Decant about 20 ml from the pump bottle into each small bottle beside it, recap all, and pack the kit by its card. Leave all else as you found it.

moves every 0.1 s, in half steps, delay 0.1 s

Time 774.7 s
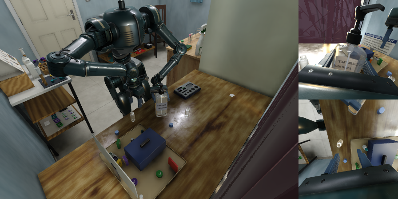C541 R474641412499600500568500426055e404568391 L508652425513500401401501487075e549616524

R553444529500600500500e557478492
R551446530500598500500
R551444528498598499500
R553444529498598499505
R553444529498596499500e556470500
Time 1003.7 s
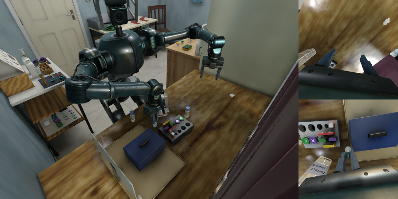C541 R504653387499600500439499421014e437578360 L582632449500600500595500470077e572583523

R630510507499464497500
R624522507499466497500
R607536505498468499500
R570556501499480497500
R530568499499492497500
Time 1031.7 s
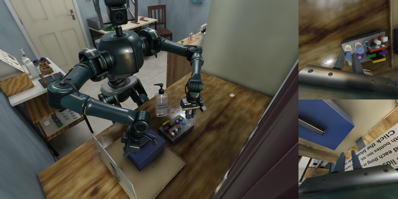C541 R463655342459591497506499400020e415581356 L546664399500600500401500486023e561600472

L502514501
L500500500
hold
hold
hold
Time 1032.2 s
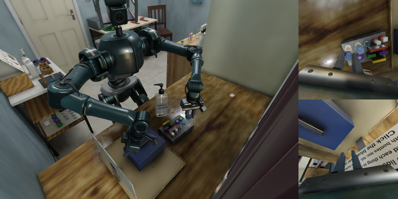C541 R463655342459591497506499400020e415581356 L546664399500600500401500486023e561600472

hold
hold
L502490501
L502480501
L500482500
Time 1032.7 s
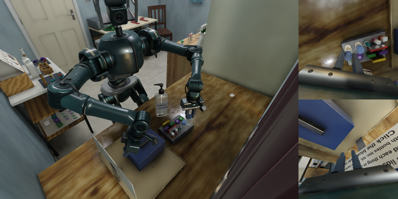C541 R463655342459591497506499400020e415581356 L546661399500600500401500486023e561599472

hold
hold
L500500500
hold
L502500501
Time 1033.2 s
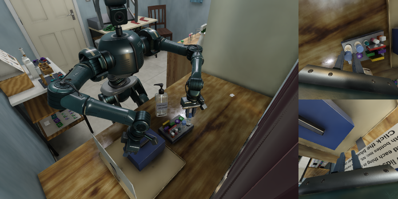C541 R463655342459591497506499400020e415581356 L546661399500600500401500486023e561599472

hold
L502506501
L500510500
L500512500
L500512500
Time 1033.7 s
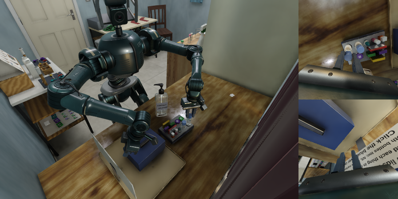C541 R463655342459591497506499400020e415581356 L546663399500600500401500486023e561600472

L500512500
L500512500
L500514500
L500500500
hold
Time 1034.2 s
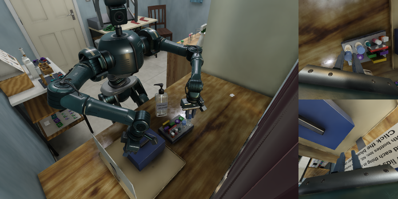C541 R462655342459591497506499400020e415581356 L546664399500600500401500486023e561600472

hold
hold
hold
hold
L500490500
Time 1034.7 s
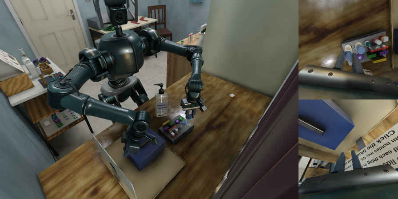C541 R463655342459591497506499400020e415581356 L546664399500600500401500486023e561600472

L500480500
L500482500
L500492500
hold
hold
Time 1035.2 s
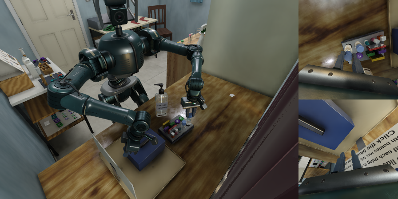C541 R463655342459591497506499400020e415581356 L546661399500600500401500486023e562599472

hold
L499500497501500498500
L499500497501500496500
L499504497
L501508498
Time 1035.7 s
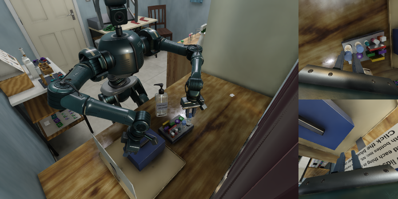C541 R462655342459591497506499400020e415581356 L546661398502600501401502486023e561599471

L500512500
L500514500
L500514500
L500512500
L500500500
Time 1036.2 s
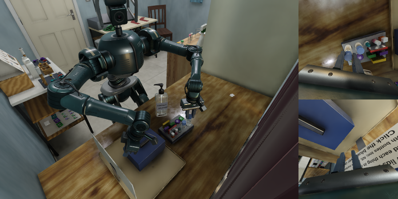C541 R462655342459591497506499400020e415581356 L546663398502600500401502486023e561600471

hold
hold
hold
hold
hold
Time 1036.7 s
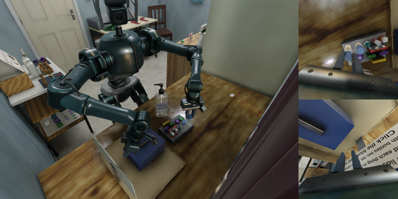C541 R463655342459591497506499400020e415581356 L546663398502600500401502486023e561600471

hold
L500502500
L500504500
hold
hold
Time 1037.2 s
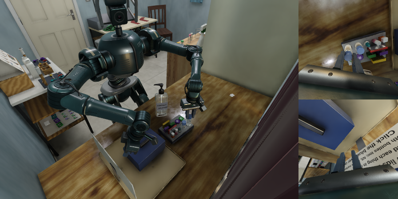C541 R462655342459591497506499400020e415581356 L546663398502600500401502486023e561600471

hold
hold
L499504502
hold
L502504501
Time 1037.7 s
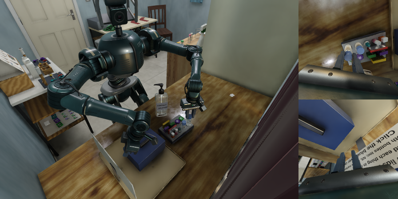C541 R462655342459591497506499400020e415581356 L546663398502600500401502486023e561600471

L503504499500500500500
L501504496
L499504497
hold
L498504499
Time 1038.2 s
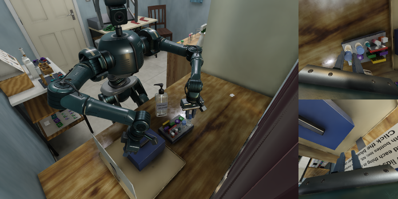C541 R462655342459591497506499400020e415581356 L546663398502600500401502486023e561600471

L496504500
L497504501
hold
L499502504
L500504504
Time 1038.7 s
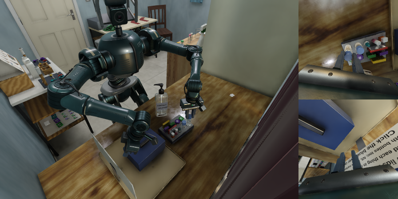C541 R462655342459591497506499400020e415581356 L546663398502600500401502486023e561600471

L504504501
hold
L506504500
L506504500
L506504500
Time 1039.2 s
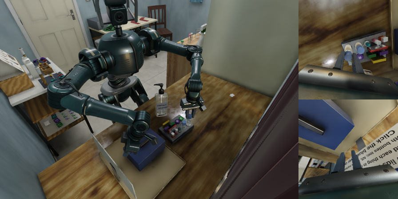C541 R462655342459591497506499400020e415581356 L547663398501600500401501486023e561600472

L505504498
L503504497
L500504496
hold
L497504497
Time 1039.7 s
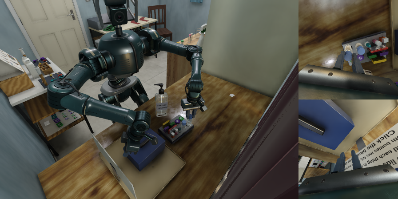C541 R462655342459591497506499400020e415581356 L547663398502600500401502486023e561600471

L495502496
L493502495
L493504495
L493504497
L493502497
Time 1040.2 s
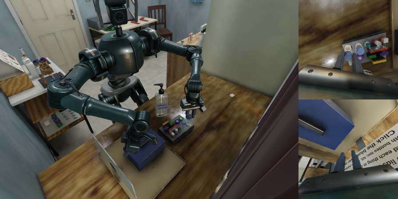C541 R463655342459591497506499400020e415581356 L546663398503600501401503486023e560600470

L493502497
hold
L496504499
L496502500
L497502501
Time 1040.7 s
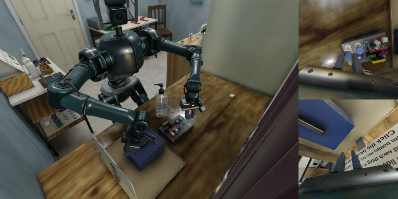C541 R462655342459591497506499400020e415581356 L545663398502600501401502486023e560600471

L499504502
L501502498
L501502498
L501502498
L500504500
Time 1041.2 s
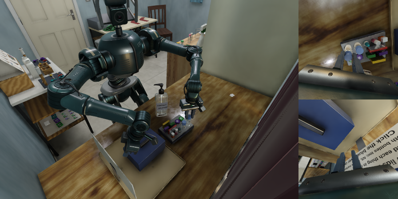C541 R462655342459591497506499400020e415581356 L545664398502600500401502486023e561600471

L500504500500500500500
L500506500
L500506500502500501500
hold
hold
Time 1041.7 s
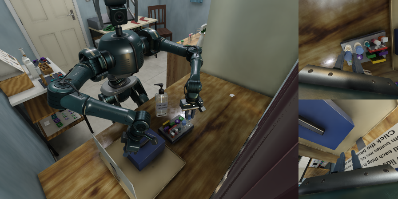C541 R462655342459591497506499400020e415581356 L546664398501600501401502486023e560600471

L499504502
hold
hold
hold
hold
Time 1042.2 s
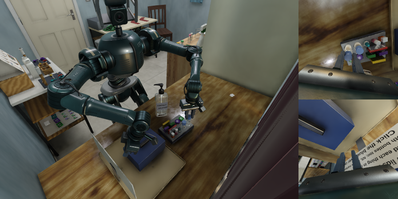C541 R462655342459591497506499400020e415581356 L545664398502600501401502486023e560600471

L502504501
L503504499
L501504498
hold
L498504499
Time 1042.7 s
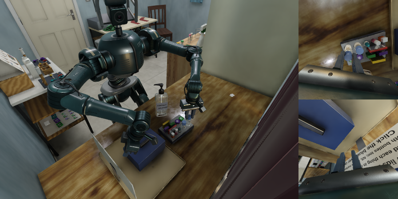C541 R462655342459591497506499400020e415581356 L546664398501600501401502486023e560600470

hold
L498504499
L497504501
L497504503
L499504504
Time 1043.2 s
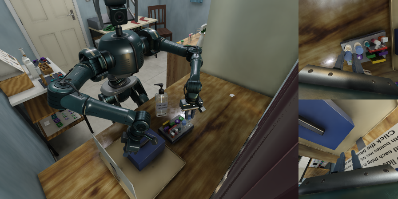C541 R463655342459591497506499400020e415581356 L545664398502600501401502486023e560600471

L500502504
L503504503
hold
L504504501
L506504500
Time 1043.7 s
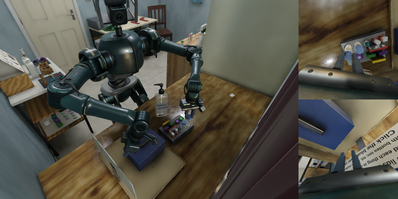C541 R462655342459591497506499400020e415581356 L545664399501600501401501486023e561600471

L507504498
L501502498
L498500499
L498502499500500500500
L500502500
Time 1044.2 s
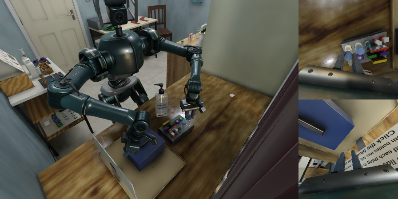C541 R463655342459591497506499400020e415581356 L546665398501600501401501486023e560601471

L500504500
hold
L500504500
L500504500
L500504500
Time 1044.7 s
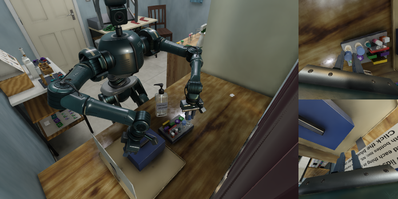C541 R463655342459591497506499400020e415581356 L546666398501600501401501486023e560601471

L500504500
L500504500
L500504500
L500504500
L500504500
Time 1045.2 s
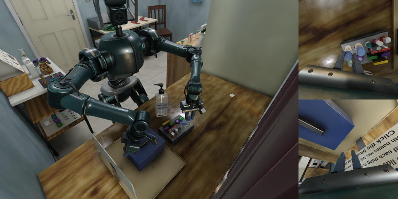C541 R463655342459591497506499400020e415581356 L546667398501600501401501486023e560602471

L500504500
L500504500
L500504500
L500504500
L500504500
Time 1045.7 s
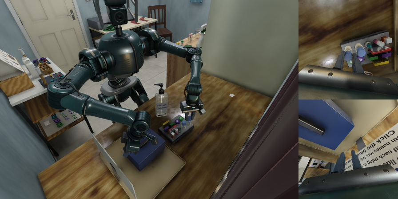C541 R463655342459591497506499400020e415581356 L546668398501600501401501486023e560602471

L500504500
L500504500
L500504500
L500504500
L500504500
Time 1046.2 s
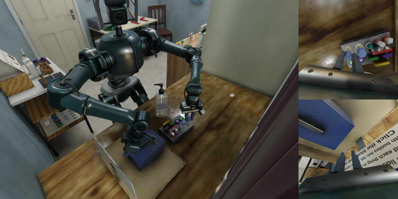C541 R463655342459591497506499400020e415581356 L546669398501600501401501486023e560603471

L500504500
L500504500
hold
L500504500
hold
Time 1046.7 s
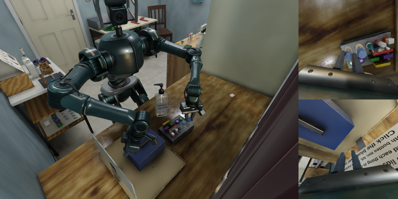C541 R463655342459591497506499400020e415581356 L546670398501600501401501486023e560603471

L500506500
hold
hold
L500506500502500501500
hold
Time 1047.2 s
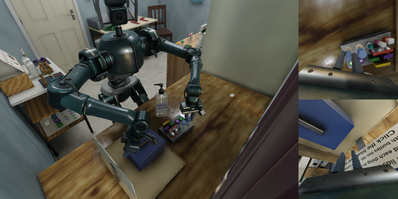C541 R462655342459591497506499400020e415581356 L546670398501600502401501486023e560603470

L499504502
hold
L500500500
hold
hold
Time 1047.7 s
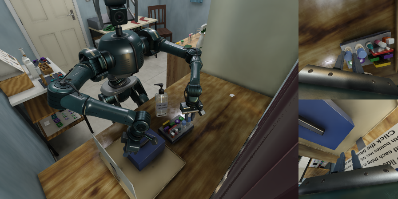C541 R463655342459591497506499400020e415581356 L546670398501600502401501486023e560603470

hold
hold
hold
hold
R528502521500492494503 L500500500500500500510
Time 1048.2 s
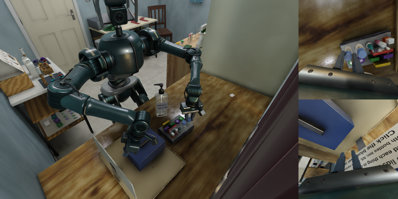C541 R463655342459591497506499400020e415581356 L546670398501600502401501486023e560603470

R560502544502486490505 L502496501
R585502564503480486500 L505472504
R596502573502476484503 L510448514500498500500
R600504579503474482500 L532450546500484500500
R600502579505474481503e568498513 L555468579500472500500
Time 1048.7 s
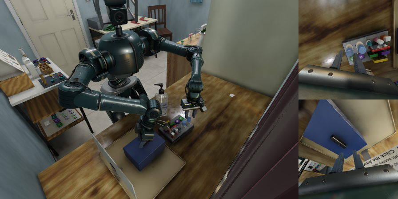C541 R483655358472596492524499403028e427581357 L549662402501600502402501482033e563599475

R603502578507474481500e571500516 L571484600500464500500
R603502578507474481503e569500520 L571488604500464500500
R600504579508476484500 L571490604500464500500
R602502582508476484504 L571492604502464501500
R600500579509474482500 L572492602502466501500
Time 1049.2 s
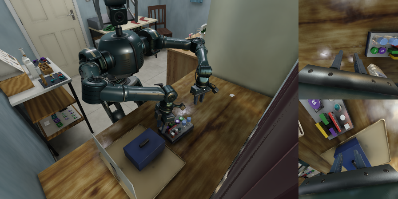C541 R510656379488599494546500411038e447582363 L567658429500600502413501452033e572597503

R599502578509474482500 L570492602500466500500
R587502570509478486500 L562492590500470500500
R572500558509482488500 L551494575500474500500
R541500533505490493500 L530498544
R515500512501496496503 L511500515502494501500
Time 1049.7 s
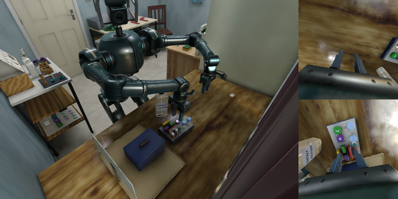C541 R530656396500600500561500421039e461586371 L582657450500600501427501432033e572596524

L501500498502500501500
L499500497
hold
R500500500
hold
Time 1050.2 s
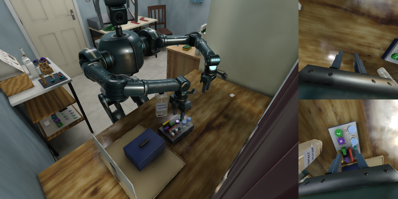C541 R530656396500600500561500421041e461586370 L582657450499600502427501432033e572596523

hold
R472500479500498500500
R442502456500496500497
R415502436500496500500
R403500429500494500500e401490451
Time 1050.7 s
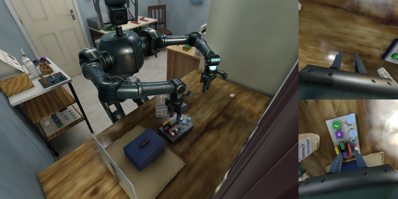C541 R517656386501600500563499422038e450585364 L582657450499600502427501432033e572596523

R398500425502494501500e394490457
R397502427502494501500
R396502424501494503500
R399502427499494502500
R411500436499494502500
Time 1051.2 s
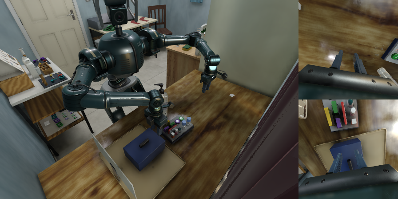C541 R493657368501600500567500426038e420584355 L582657450499600502427501432033e572596523

R428500449500494500500
R458500469
R485500488
hold
hold
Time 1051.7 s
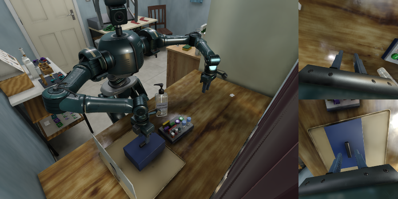C541 R483656361501600500569499428038e409585355 L582657450499600502427501432033e572596523

R500512500499502502500
R497524501
R497532501501500503500
R499534502e509506499
R500534500
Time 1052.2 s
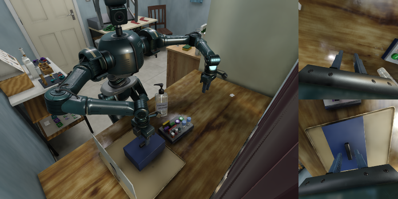C541 R483662361499600500569501427038e411587355 L582657450499600502427501432033e572596523

R500530500
R500518500
hold
hold
R500500500500500500470
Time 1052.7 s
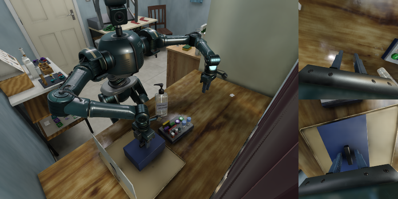C541 R483666361499600500569501427038e412588355 L582657450499600502427501432033e572596523

hold
hold
hold
hold
hold
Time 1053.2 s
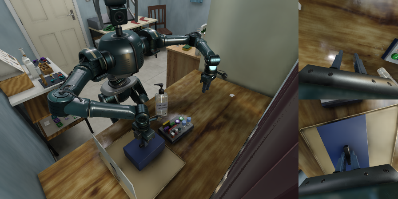C541 R483666361499600500569501427013e412589355 L582657450499600502427501432033e572596523

hold
hold
R500474500500500500504
R502446501
R506424502
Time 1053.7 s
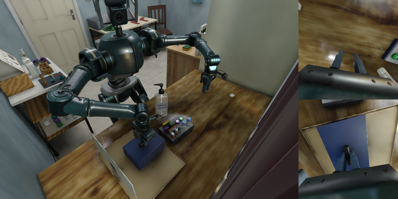C541 R483661361500600500569501427013e411587355 L582657450499600502427501432033e572596523

R513420511
R536434529500502500500
R561454547500504500500e562472505
R577468557498506499500e584474509
R580474560e585478513
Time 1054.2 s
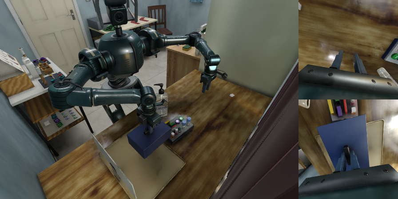C541 R494646369499600500567500426013e421579356 L582657450499600502427501432033e572596523

R579476562500504500500
R579476562500504500500
R579476562500506500500
R579476562
R580476560501504498500
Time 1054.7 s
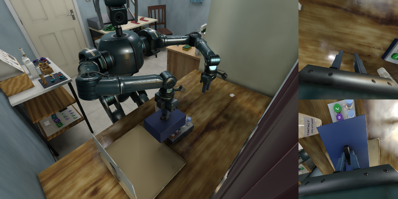C541 R515640386499600500564501423013e444576363 L582657450499600502427501432033e572596523

R576480559499504497500
R562502550498504499500
R544526536
R521544517501502498500
R507550503e510520502
